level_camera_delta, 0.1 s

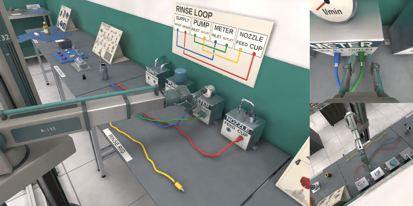R 247 658 862, 53 75 38, 59 -1 -81, 30. Base. Camera 726, 0 56 83, 100 0 0

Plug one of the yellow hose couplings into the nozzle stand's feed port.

R495490496500500500508 B500500500
